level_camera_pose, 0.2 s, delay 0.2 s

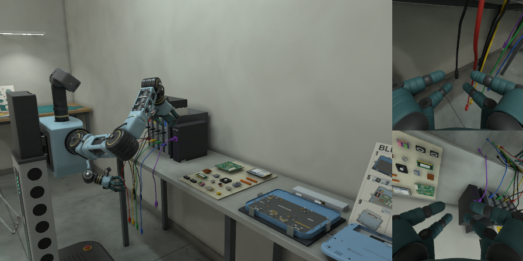R -125 308 1376, 28 85 45, -85 0 53, 36, tips 19 -26 111, 19 26 111, -19 18 131, -19 -18 131. L -442 763 1715, 96 29 3, 3 0 -100, 37, tips 19 27 111, 19 -26 111, -19 -18 131, -19 18 131. Base. Camera 1324, 0 24 97, 100 1 0
R469577594528585545415500553036t500500500i500500500m500500500r500500500 L390691679596529503503500400037t500500500i500500500m500500500r500500500 B500500500

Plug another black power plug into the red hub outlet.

Rm500500499r500499500 L399691680595528489489499401037i500499500m500499501r500499501
